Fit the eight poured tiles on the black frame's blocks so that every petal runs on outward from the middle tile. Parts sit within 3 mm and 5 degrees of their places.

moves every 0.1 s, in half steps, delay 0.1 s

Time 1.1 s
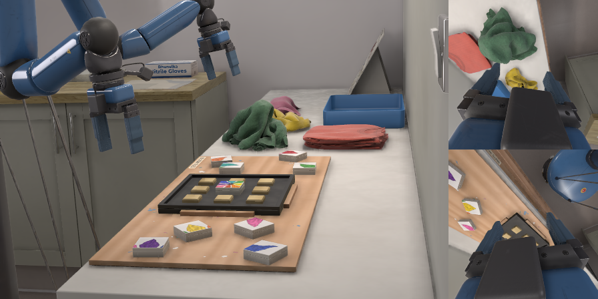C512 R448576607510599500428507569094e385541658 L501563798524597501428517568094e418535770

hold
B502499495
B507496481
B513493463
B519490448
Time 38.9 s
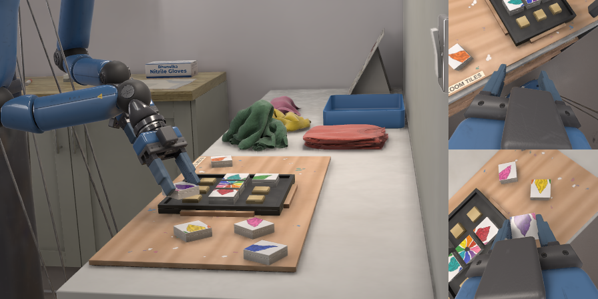C512 R480595604547575453430500429053e373554639 L457591686544572446423500437070e389541785

R522504583502462499500
R522504583500462500500
R520506584500462500500
R518506580502462499500
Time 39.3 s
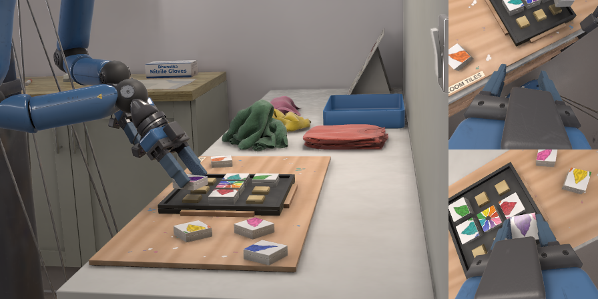C512 R485596622559575469453499412053e370553636 L457591686544572446423500437070e389541785

R516504573502462499500
R512502555500468500500
R509502539500476500500
R506502523502486499500
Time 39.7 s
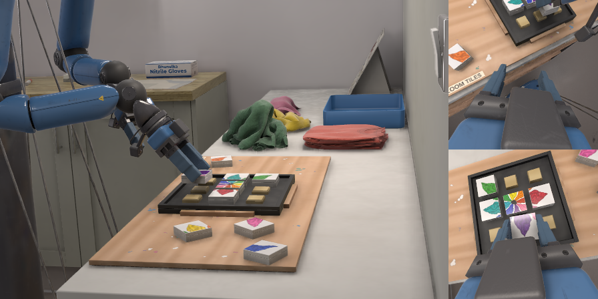C512 R487597635564575484476500403053e370553634 L457591686544572446423500437070e389541785

R503500509500494500500
R501500502500498500500
hold
hold
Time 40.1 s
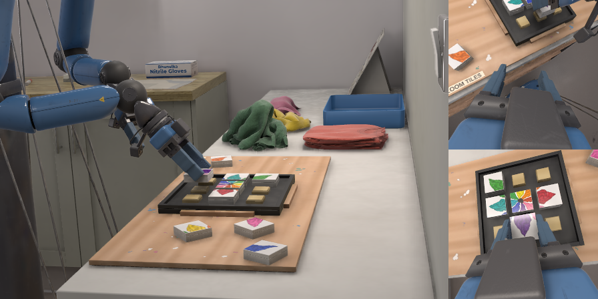C512 R488597636565575486479500402053e370553634 L457591686544572446423500437070e389541785

R502512499
R504522499
R502524499
R500520500
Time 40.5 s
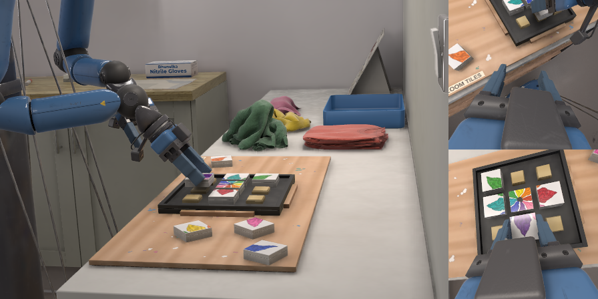C512 R488601636565575486479500402053e371553634 L457591686544572446423500437070e389541785

R500516500
R500512500
R500510500
R500510500
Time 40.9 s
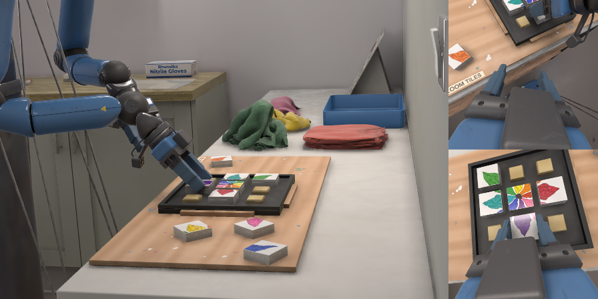C512 R488604636565575486479500402053e371553634 L457591686544572446423500437070e389541785

hold
hold
R500500500
hold
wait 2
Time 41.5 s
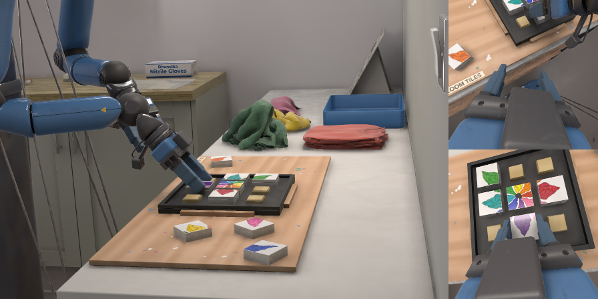C512 R488604636565575486479500402053e371553634 L457591686544572446423500437070e389541785

R500500500500500500510
R500500500500500500505
hold
hold
hold
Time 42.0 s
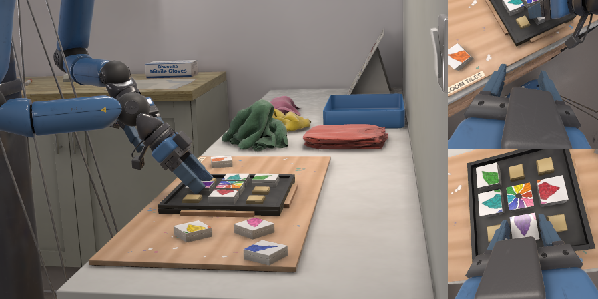C512 R488604636565575486479500402058e371553634 L457591686544572446423500437070e389541785

hold
hold
R500494500
R500488500
R500474500
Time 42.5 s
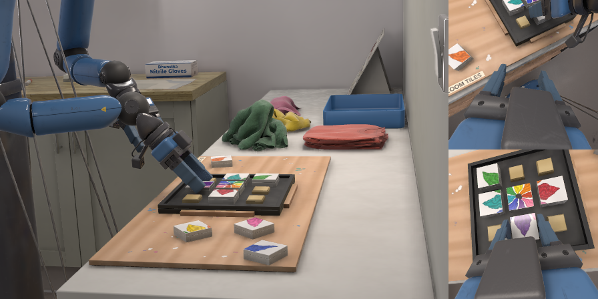C512 R488603636565575486479500402058e371553634 L457591686544572446423500437070e389541785

R499460498
R503464491500494500500
R510478480500484500512
R518488460501478502500
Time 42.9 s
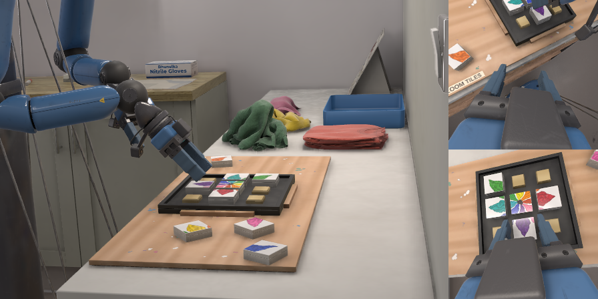C512 R489596634566575490484500401058e371553636 L457591686544572446423500437070e389541785

R528492440500472500500
R535494423500468500500
R537496414500468500500
R538498411499468498500
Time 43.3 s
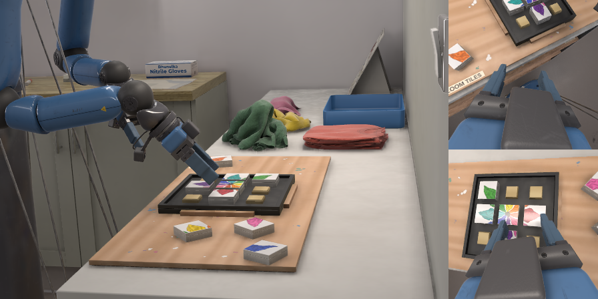C512 R496595618566575505507501400070e382555641 L457591686544572446423500437070e389541785

R538500411497468499500
R538502411498468501500
R536502412500468500500
R535502410499468498500
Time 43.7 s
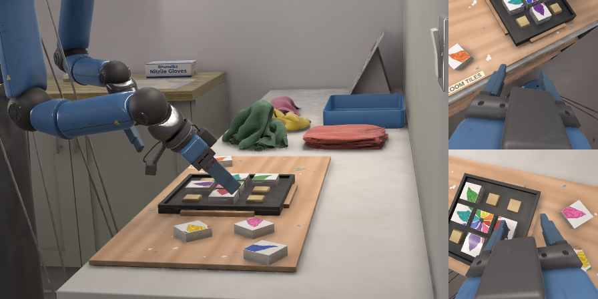C512 R505595599563574522531501405070e402555631 L457591686544572446423500437070e389541785

R535504410497468499500
R533504415498468501500
R531504422500470500500
R524504439500474500500
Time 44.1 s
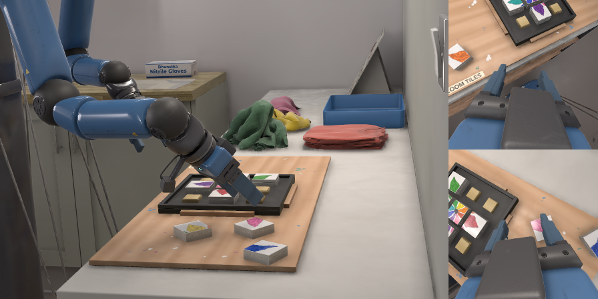C512 R512596580557574537554500416070e420548612 L457591686544572446423500437070e389541785

R515504457498478501500
R509502476498486501500
R503500491
hold
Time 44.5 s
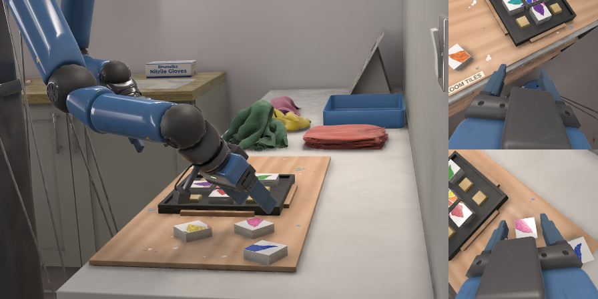C512 R515597573552574543563500422070e427542603 L457591686544572446423500437070e389541785

hold
R499514498
R501530497
R501538497
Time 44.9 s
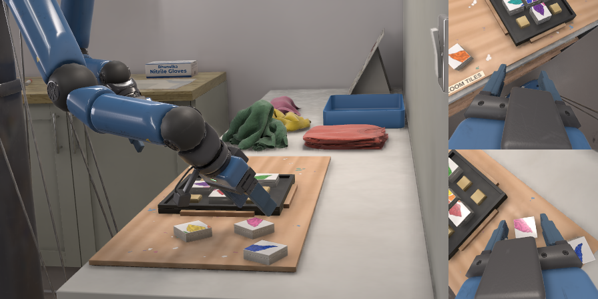C512 R515600573552574542563500422070e428542603 L457591686544572446423500437070e389541785

R500538500
R498530501
R500518500
R500508500
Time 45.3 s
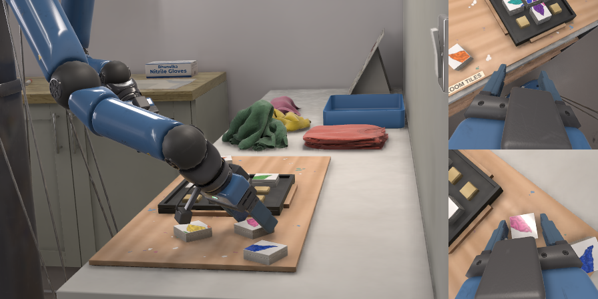C512 R515607573552574542563500422070e429540601 L457591686544572446423500437070e389541785

hold
hold
R500500500500500500474
hold
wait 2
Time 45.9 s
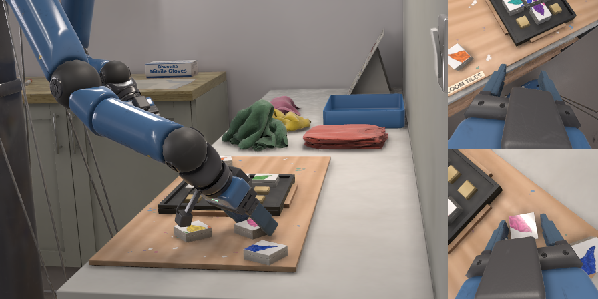C512 R515607573552574542563500422058e429540601 L457591686544572446423500437070e389541785

hold
hold
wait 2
R500490500
R500480500
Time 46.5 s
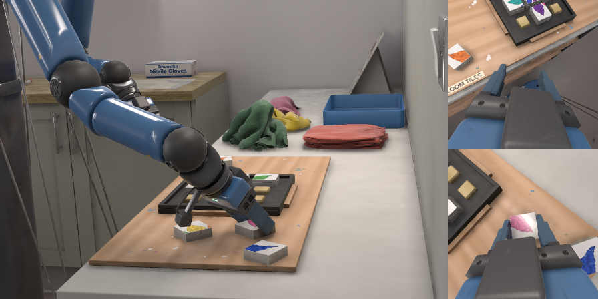C512 R515607573552574542563500422053e429540602 L457591686544572446423500437070e389541785

R498468501
R499458503
R495462510500508500500
R486472522500518500500
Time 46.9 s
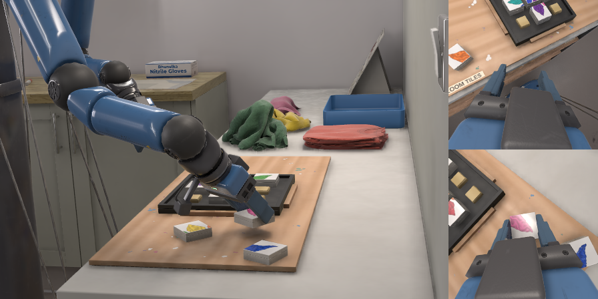C512 R515599573553574541562500421053e426543605 L457591686544572446423500437070e389541785

R475480540500528500500
R465482558500534500500
R456488571502536499500
R452494577502538499500
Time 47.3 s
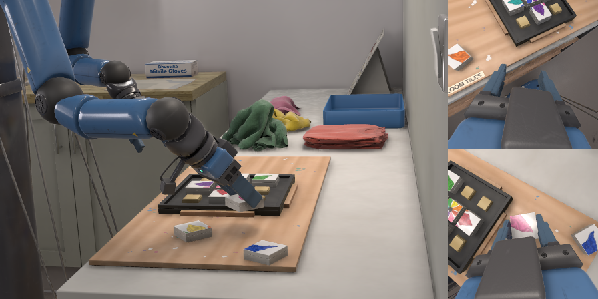C512 R509595583560575528543500410053e410553622 L457591686544572446423500437070e389541785

R451500580500538500500
R449504580500536500500
R448506578501536497500
R449506576501536497500
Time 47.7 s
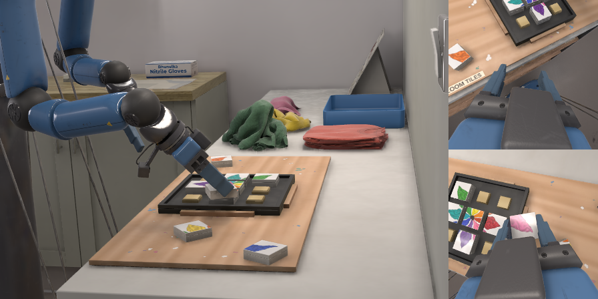C512 R497595601566575510515500401053e388556640 L457591686544572446423500437070e389541785

R451508573500536500500
R456508565500536500500
R466506549502530499500
R475504534502524499500
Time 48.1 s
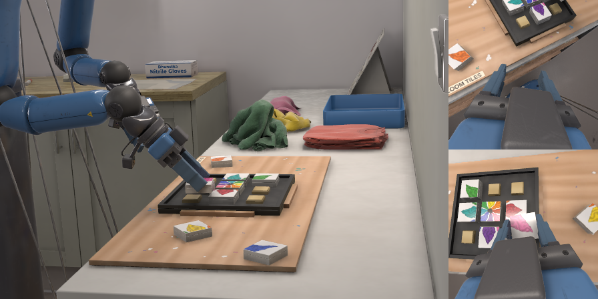C512 R487597616567574491488499401053e370553643 L457591686544572446423500437070e389541785

R487502517500514500500
R496502506500506500500
hold
R501500502
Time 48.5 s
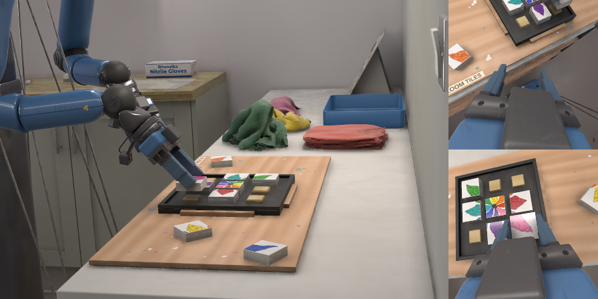C512 R484597619566574485479500402053e367552642 L457591686544572446423500437070e389541785

hold
hold
R500512500
R499522503
